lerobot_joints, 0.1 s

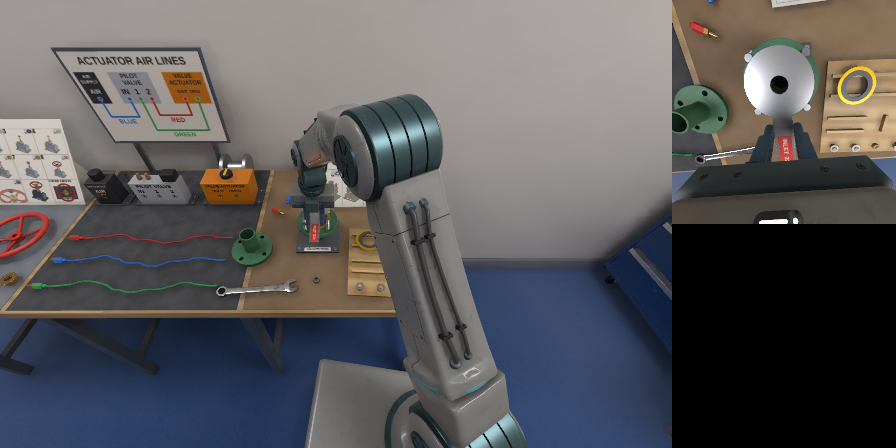R joints -36 36 -4 93 4 51 22, 520 298 150, -1 0 -100, 14 -99 0, 28. Torso joints 533. Base. Camera 1 162 740, 65 10 -75, 14 -99 0
{"j1.pos": -35.6, "j2.pos": 36.2, "j3.pos": -4.1, "j4.pos": 93.3, "j5.pos": 3.6, "j6.pos": 50.9, "j7.pos": 21.8, "grip.pos": 25, "t1.pos": 533.4, "forward.pos": 0.0, "left.pos": 0.0, "turn_left.pos": 0.0}

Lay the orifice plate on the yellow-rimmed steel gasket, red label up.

{"j1.pos": -35.6, "j2.pos": 36.6, "j3.pos": -4.1, "j4.pos": 93.7, "j5.pos": 3.6, "j6.pos": 49.9, "j7.pos": 21.7, "grip.pos": 1, "t1.pos": 533.5, "forward.pos": 0.0, "left.pos": 0.0, "turn_left.pos": 0.0}
